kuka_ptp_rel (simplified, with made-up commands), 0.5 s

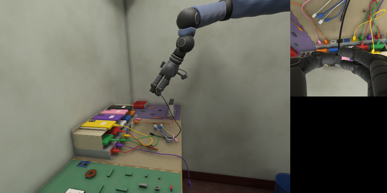R joints 103 38 -111 118 -67 -29 75, 801 -148 1046, 53 1 -85, -3 100 -1, 6, tips 0 -17 159, 15 8 161, -15 14 161. Torso joints 788. Base. Camera 495 499 1200, 49 -84 -23, -87 -49 -5

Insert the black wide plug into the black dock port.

PTP_REL {A1 10.46, A2 1.79, A3 3.29, A4 7.89, A5 -8.02, A6 1.22, A7 9.97}
GRIP(0.0)
SET_thumb({thumb_x 0.0, thumb_y 2.0, thumb_z -0.8})
SET_index({index_x 0.0, index_y -3.0, index_z -0.7})
SET_middle({middle_x 0.0, middle_y -2.1, middle_z -0.9})
